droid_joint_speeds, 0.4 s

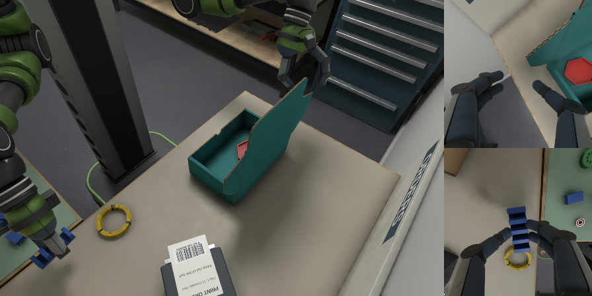R joints 33 -9 113 19 -68 140, 423 -417 899, 1 -12 -99, -100 -6 0, 23, tips 0 -18 145, 12 20 146, -12 23 146. L joints 8 10 106 35 -112 47, 592 221 995, 55 -4 -83, -54 -78 -32, 48, tips 0 33 145, 12 -32 147, -12 -32 146. Torso joints 709. Base. Camera 787 -359 1447, -39 48 -78, 76 65 2

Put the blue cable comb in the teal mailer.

[-0.54, -0.03, 0.12, -0.10, -0.02, 0.17, 0.94, 0.000, -0.004, 0.001, 0.000, 0.004, 0.001, 0.000, 0.005, 0.002, 0.00, 0.00, 0.00, 0.00, 0.00, 0.00, 0.62, 0.000, 0.000, 0.000, 0.000, 0.000, 0.000, 0.000, 0.000, 0.000, 0.000, 0.000, 0.000, 0.000]
